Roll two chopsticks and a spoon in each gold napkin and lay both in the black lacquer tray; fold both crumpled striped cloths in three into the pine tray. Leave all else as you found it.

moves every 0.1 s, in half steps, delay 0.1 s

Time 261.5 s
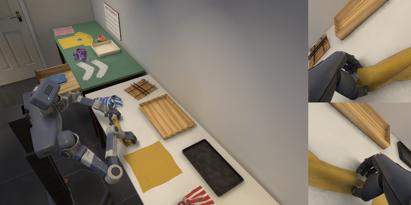C541 R453831514500600500586500550036t515521624i521572625m504572625r487573622l472575609e441793423 L419833574500600500413500450045t515483624i521423625m504424625r488422622l472421609e331796605

R499476492 L492480501e499486506
R499474492 L493474503e501486506
R502474490 L493470505e501486506
R502476490 L491468505e499486506
R501476492 L491468505e499486506
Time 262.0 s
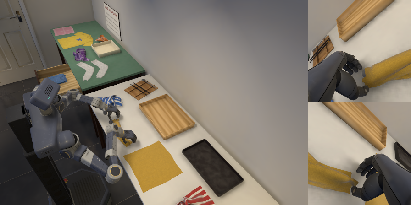C541 R454825512500600500586500550036t515521624i521572625m504572625r487573622l472575609e442789422 L417827575500600500413500450045t515483624i521423625m504423625r488422622l472421609e331793607

R499476492 L491472505e501486506
R499478494 L491474503
R499484494 L493478503
R499490496 L496484501
R500494498 L498490502
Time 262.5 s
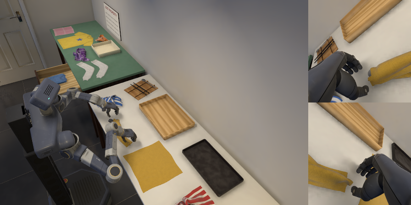C541 R454820510500600500586500550036t515521624i521572625m504572625r487573622l472575609e442787421 L415820576500600500413500450045t515483624i521423625m504423625r488422622l472421609e331790608

hold
R498498500
hold
hold
hold
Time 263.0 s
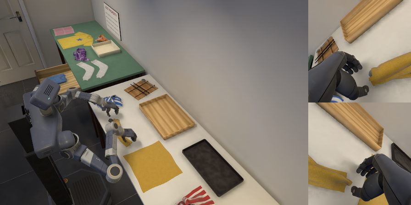C541 R454819510500600500586500550036t515521624i521572625m504572625r487573622l472575609e442786421 L415819577500600500413500450045t515483624i521423625m504423625r488422622l472421609e331789608

R496500497 L499500494t500498500m500501500r500505500l500504500
R494502497500498500500 L498502487500502500500t500493499i500503500m500502499
R490502498500494500500 L497502479500506500500t500496500m500503500r500503500
R488502498500492500500 L499504471500510500500t500496500i500502500m500501500r500501500
R484504497500490500500 L500506464500514500500t501489498i500505499m500504499
R482508497500488500500 L501506460500514500500t500499500i500501500m500501500
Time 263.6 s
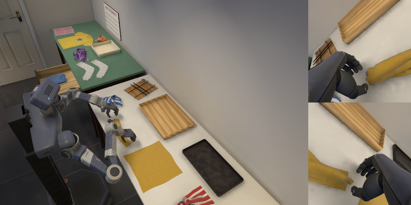C541 R452820510500600500584500554036t515521624i521572625m504572625r487573622l472575609e442787420 L415820573500600500411500454037t515478624i521426625m504426625r488427622l472425609e332790608

R480508497500488500500 L500508455500516500500t500493499i500505500m500503500e517500497
R478508496500488500500 L500508451500516500500t499506501i500499501m500500501e519502497
R478510496500486500500 L500508451500516498500e519504495
R480510497500486500500 L500510451498518500500e519506493
R480510497500488500500 L500512455498516500500e520506491
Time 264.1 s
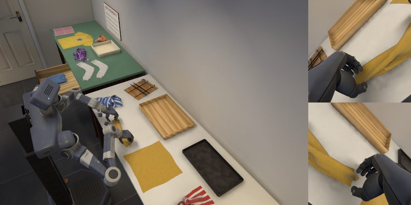C541 R447822509500600500578500563036t515521624i521572625m504572625r487573622l472575609e440788416 L416822561500600500406500467033t515476624i521428625m504428625r488427622l472425609e337791607

R482512497500488500500 L499512457500514500500
R484512497500490500500 L498512463500514500500
R484512497500492500500 L499512469500512500500
R488512498500494500500 L500512478500508500500
R494512499 L498512486
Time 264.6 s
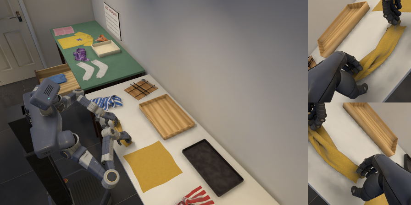C541 R443826509500600500571500571036t515521624i521572625m504572625r487573622l472575609e437790414 L416826550500600500402500480035t515478624i521428626m504428625r488427622l472425609e342792605

R496514499500498500500 L499514494500502500500
R498516500 L498516498
R498520500 L498518500
R498520500 L498520500
R498520498e495506495 L498522500
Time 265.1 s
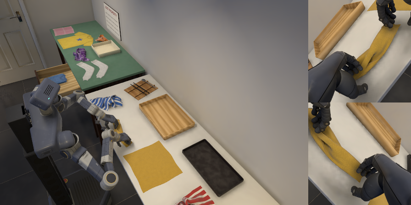C541 R442830509500600500569501572036t515521624i521572625m504572625r487573622l472575609e435793413 L416830548500600500402500482035t515478624i521428626m504428625r488427622l472425609e342795604

R498518500e497504495 L498520500
R498514500 L498514500
R500510500 L498510500
hold
R498502500 L498504500500500500500
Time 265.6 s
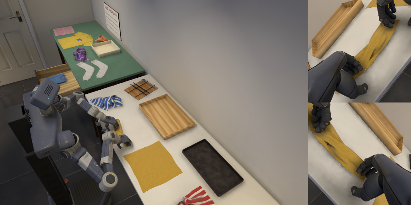C541 R442835508500600500569500572036t515521624i521572625m504572625r487573622l472575609e434794412 L416834548500600500402500482035t515478624i521428625m504428625r488427622l472425609e340797603

Li501500500
R498502500500500500500 Lm500499500
hold
Ri500501501 Lm500498501
Rt500504500i500497501m500496500r500496500l500497500 Lt500496500i500504500m500503501r500504500l500505500
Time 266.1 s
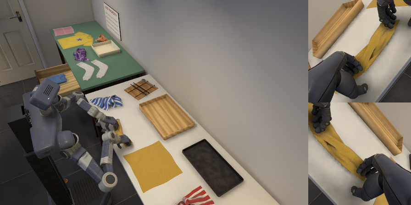C541 R442835509500600500569500572036t515521624i521572625m504572625r487573622l472575609e434794412 L416834548501600500402501482035t515478624i521428625m504428625r488427622l472425609e340797603

Rt500505500i500496500m500495500r500495500l500496500 Lt500495500i500505500m500504501r500505500l500506500
Rt500505500i500494500m500495500r500495500l500496500 Li500505500m500505500r500505500l500506500
R498502498t500504500i500494500m500495500r500495500l500495500 Lt500496500i500505500m500505500r500505500l500505500
Rt500504500i500495500m500495500r500495500l500495500 Lt500496500i500505500m500505500r500505500l500505500
Rt500504500i500494500m500495500r500495500l500495500 Li500505500m500504500r500505500l500505500
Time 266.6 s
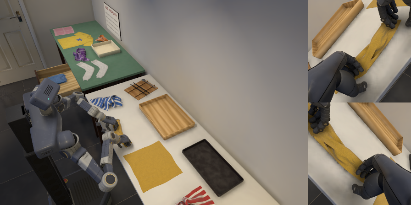C541 R443834509500600500569500572024t515527624i521566626m504565625r487566622l472569609e434794412 L417834548501600500402501482023t515473624i521434626m504435625r488434622l472433609e340797603

Rt500504500i500494500m500495500r500495500l500494500 Lt500496500i500506500m500504500r500505500l501505500
Rt500504500i500494500m500495500r500495500l500494500 Lt500496500i500506500m500504500r500505500l501505500
Rt500504500i500493500m500495500r500495500l500494500 Lt500496500i500506499m500504500r500505500l500505500
Rt500504500i500493499m500495500r500495500l500494500 Lt500496500i500507499m500504500r500505500l500504500
Rt499504500i500493499m500495500r500495500l500494500 Lt500496500i500506499m500504500r500505500l500504500
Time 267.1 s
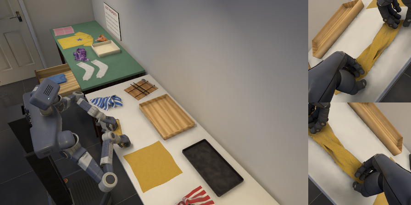C541 R442834509500600500569500572009t516534624i521558626m504557625r487558622l472560610e434794412 L416834548501600500402501482011t515467624i521441626m504441625r488442622l472441609e340797603

Rt499505500i500494500m500495500r500495500l501494500 Lt500496500i500505500m500504500r500505500l500505500
Rt500505500i500495500m500495500r500495500l501494500 Lt500496500i499505500m500504500r500505500l500505500
Rt500505500i500494499m500495500r500495500l500494500 Lt500496500i499505500m500504500r500505500l500505500
Rt500505500i500495498m500495500r500494500 Lt500496500i500506499m500504500r500505500l500505500
Rt500506500m500496500 Lt500496500i500507498m500504500r500504500
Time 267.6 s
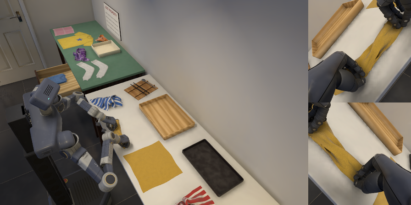C541 R442835509500600500569500572000t515539625i522550626m504550625r487550622l472550610e434794412 L417834548501600500402501482000t515461624i521447626m504447625r487450622l472448609e340797603

Rt500507500 Lt500495500m500504500
Ri499500500m500499500 Lt500494500m500504500
Rt501508497i499497499m500498499 Lt500493499m500504500
Rt501514495i499493497m501496498 Lt500495499i499501500m500501500
Rt501514495i499491497 Lt501491497i499504499m500502499
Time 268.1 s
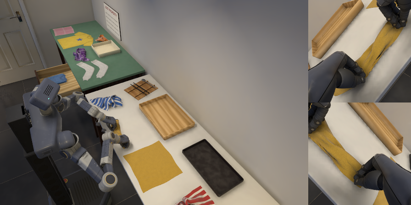C541 R442835509500600500569500572000t515542626i521550626m504548626r487547622l472549610e434794412 L416834548501600500402501482000t515459626i521449625m504451626r488453622l472451609e340797603

Lt501487495i499507497m500503498
Rm500496498
hold
hold
hold
hold
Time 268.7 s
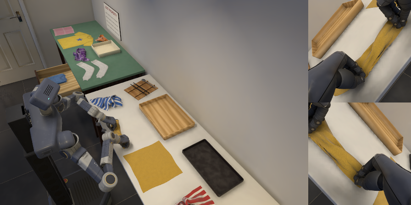C541 R442835509500600500569500572000t514543625i521550625m504547625r487547622l472549610e434794412 L416834548500600500402500482000t514457625i521449626m504451625r488453622l472451609e340797603

hold
hold
hold
hold
hold
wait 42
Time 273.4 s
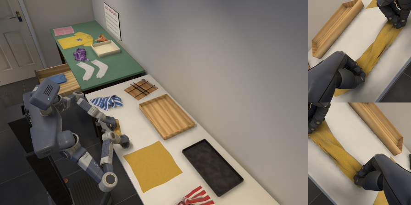C541 R442835509500600500569500572000t514543625i521550625m504547625r487547622l472549610e434794412 L416834548500600500402500482000t514457625i521449626m504451625r488453622l472451609e340797603

hold
hold
hold
hold
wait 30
R494502497 L494502499
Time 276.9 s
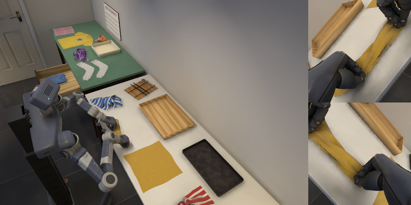C541 R442835509500600500569500572000t514543625i521550625m504547625r487547622l472549610e434794412 L416834548500600500402500482000t514457625i521449626m504451625r488453622l472451609e340797603

R491502494 L490502498
R489500494 L489502496
R489500492 L489502494e497498504
R487500492 L487502494e498496502
R485500491 L485502491e498500502
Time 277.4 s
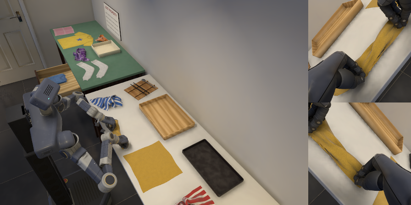C541 R440835507500600500569500572000t514543625i521550625m504547625r487547622l472549610e433795411 L415834547501600500402501482000t514457625i521449626m504451625r488453622l472451609e339797603

R485500491 L485502491
R485500491 L485502491
R485500491 L485502493
R487500494 L487502494
R489500494 L489502494
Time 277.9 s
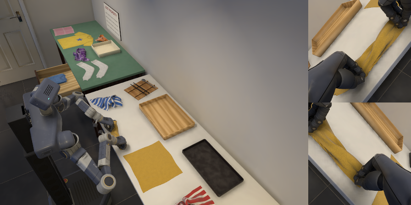C541 R437835505500600500569500572000t514543625i521550625m504547625r487547622l472549610e432795409 L412834545500600500402501482000t514457625i521449626m504451625r488453622l472451609e339797603

R492500497 L490502496
R494500497 L492502497
hold
hold
hold
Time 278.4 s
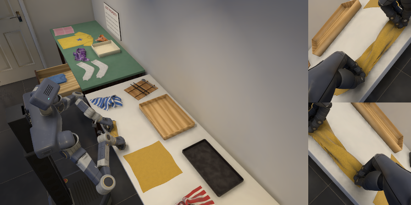C541 R436835504500600500569500572000t514543625i521550625m504547625r487547622l472549610e431796408 L410834545500600500402500482000t514457625i521449626m504451625r488453622l472451609e338798603

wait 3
R498498500t502509497i499496498m500499499r500503500l500502500 L496498499t502492497i500504498m500500499r500497500l500498501
R498492500t501497500i500507501m500509500r500508500l498511501 L496494499t501504500i500494501m500490501r500492500l498489501
R498486500t501484500i501518501m500518501r500517501l498520501 L498488500t501517500i501484500m500483500r499482500l499482501
R498484500t501480499i501520501m500520501r500518500l500518500 L498484500t500521500i500482500m500481500r500482500l500481500
R498482500t501484499i500516500m500514500r501512500 L498482500t500516500m500487500l501489499
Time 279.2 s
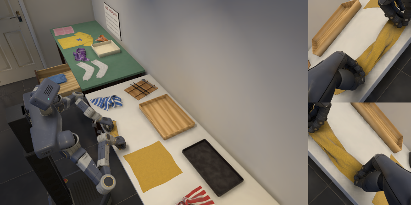C541 R436833504500600500569500572003t514538625i521555627m504556626r487555622l470560611e432795409 L410833545500600500402500482004t515462625i521443626m504442626r487444622l471441610e339797603

R498484500i499508499m500508499r500510499l501507499 L498482500i499493500r501491500l501493499
R500486502r500506500l501504499 L500486502r500495500l501496499
R502486502i500501499l501503499 L501488504
R505486505500502500500e513488508 L503488509
R507488507500504500500 L504488513
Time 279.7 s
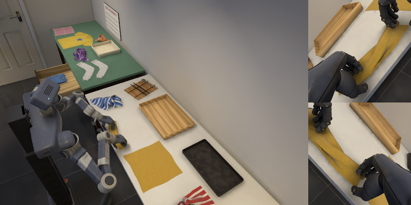C541 R436829505500600500569500572034t515522624i521571626m504571625r487572622l472573609e433794410 L410829545500600500402500482033t515477624i521429626m504429625r487428622l472427609e340796604

R507490507500504500500 L504490515
R509490506 L502492513
R505494505500502498500 L502492511
R504496503 L501494508e497490506
hold
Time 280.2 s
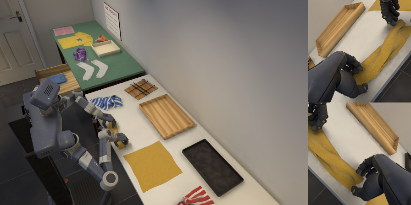C541 R438827507500600500571500570034t515522624i521571626m504571625r487572622l472574609e436792412 L412827549500600500402500482034t515478624i521429626m504429625r487428622l472427609e339794605

R500498500 L500500500
hold
hold
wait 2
R496498501t500499500i500501500m500501500r500501500l500501500 L495496503
R495494503502500500500 L494494509
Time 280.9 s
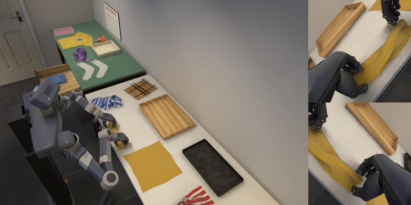C541 R439827507500600500571500570034t515522624i521571626m504571625r487572622l472574609e436792413 L412827549500600500402500482034t515478625i521429626m504429625r487428622l472427609e339793605

R493492505502500498500 L491490517500498500500
R491490507503500496500 L488486524
R490488509505500497500 L486484532500498500500
R490488510505500497500 L486482536500496500500
R488492510505500495500 L485480540500496500500
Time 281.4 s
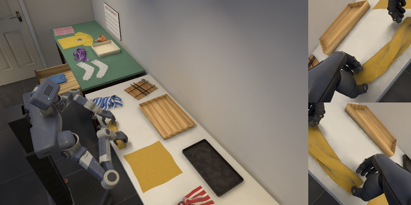C541 R437824509502600503572496570036t515521624i521572626m504572625r487573622l472575609e437792414 L410823556500600500402500481034t515478624i521429626m504429625r487428622l472427609e333792607

R488494512505500495500 L483480542500496500500e458484509
R485496514505500495500 L483480542500496500500e458482507
R483498517505500495500 L485480540500496500500e461486505
R480500521505500493500 L487480538500496500500
R478500525507500493500 L488482536500496500500
